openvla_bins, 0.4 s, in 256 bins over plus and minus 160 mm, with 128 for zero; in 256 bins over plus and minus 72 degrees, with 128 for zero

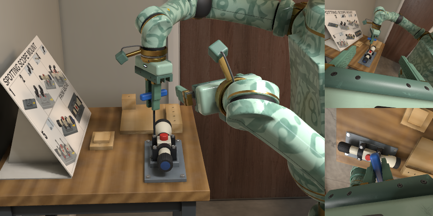R -24 -11 1408, -1 93 35, -54 -31 79, 15. L 91 -42 1015, -22 -19 96, 96 -20 18, 110. Base. Camera 666, -1 -93 -37

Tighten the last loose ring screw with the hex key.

128 128 128 129 212 163 0 128 128 128 128 128 128 255 128 128 128
